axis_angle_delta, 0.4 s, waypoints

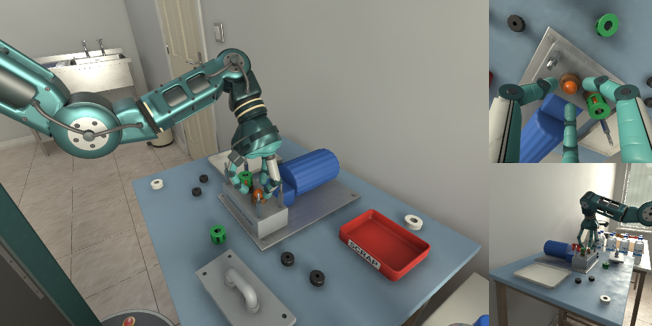R 452 305 103, -1 -1 -100, -82 57 0, 41, tips 0 -29 153, 24 14 153, -25 14 153. Base. Camera 591 -112 435, -32 79 -52, 94 33 -6

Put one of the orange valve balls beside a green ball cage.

position: 0.0 0.0 -1.2; rotation: 0.57 -0.82 0.03 0.5; thumb: 0.0 0.1 0.0; index: -0.1 0.0 0.0; middle: 0.0 0.0 0.0
base: 0.0 0.0 0.1
